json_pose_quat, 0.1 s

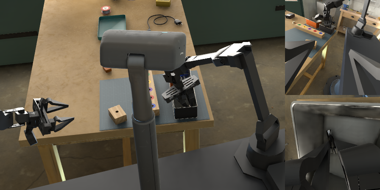R 376 -291 17, -14 -30 -94, -17 95 -27, 9. L 270 174 207, 16 -94 -29, -99 -16 -4, 66. Camera -980 136 1262, 76 -14 -64, -24 -97 -8
{"right": {"position": [0.376, -0.291, 0.017], "rotation": [0.084, 0.075, -0.983, 0.144], "gripper": 0.009}, "left": {"position": [0.270, 0.174, 0.207], "rotation": [0.374, 0.601, -0.531, 0.465], "gripper": 0.066}}

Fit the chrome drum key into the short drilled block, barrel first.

{"right": {"position": [0.377, -0.290, 0.017], "rotation": [0.082, 0.122, -0.978, 0.148], "gripper": 0.004}, "left": {"rotation": [0.373, 0.602, -0.531, 0.465]}}
